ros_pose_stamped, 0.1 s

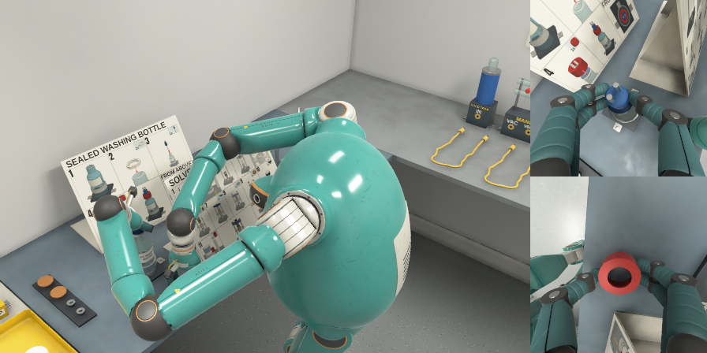R 323 155 19, -2 0 -100, 100 -7 -2, 46, tips 0 -32 145, 12 32 147, -12 32 147. L 485 125 178, 19 -65 -73, -98 -9 -18, 25, tips 0 21 145, 12 -20 146, -12 -20 146. Base. Camera -268 1132 1145, 29 -78 -56, -94 -35 0
right_pose: {position: {x: 0.3234, y: 0.1554, z: 0.0188}, orientation: {x: -0.731, y: -0.683, z: 0.006, w: 0.006}}
right_gripper: {position: 0.0463}
right_thumb: {thumb_x: 0.0000, thumb_y: -0.0317, thumb_z: 0.1451}
right_index: {index_x: 0.0115, index_y: 0.0319, index_z: 0.1466}
right_middle: {middle_x: -0.0115, middle_y: 0.0316, middle_z: 0.1467}
left_pose: {position: {x: 0.4852, y: 0.1251, z: 0.1777}, orientation: {x: 0.665, y: -0.650, z: 0.321, w: 0.178}}
left_gripper: {position: 0.0247}
left_thumb: {thumb_x: 0.0000, thumb_y: 0.0214, thumb_z: 0.1453}
left_index: {index_x: 0.0115, index_y: -0.0204, index_z: 0.1463}
left_middle: {middle_x: -0.0115, middle_y: -0.0204, middle_z: 0.1464}
base: {forward: 0.0000, left: 0.0000, turn_left: 0.000}

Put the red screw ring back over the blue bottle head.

right_pose: {position: {x: 0.3235, y: 0.1554, z: 0.0184}, orientation: {x: -0.731, y: -0.683, z: 0.006, w: 0.006}}
right_gripper: {position: 0.0313}
right_thumb: {thumb_x: 0.0000, thumb_y: -0.0203, thumb_z: 0.1431}
right_index: {index_x: 0.0115, index_y: 0.0247, index_z: 0.1448}
right_middle: {middle_x: -0.0115, middle_y: 0.0227, middle_z: 0.1453}
left_pose: {position: {x: 0.4853, y: 0.1251, z: 0.1771}, orientation: {x: 0.666, y: -0.650, z: 0.320, w: 0.178}}
left_gripper: {position: 0.0305}
left_thumb: {thumb_x: 0.0000, thumb_y: 0.0249, thumb_z: 0.1453}
left_index: {index_x: 0.0115, index_y: -0.0239, index_z: 0.1463}
left_middle: {middle_x: -0.0115, middle_y: -0.0248, middle_z: 0.1464}
base: {forward: 0.0001, left: -0.0002, turn_left: 0.000}
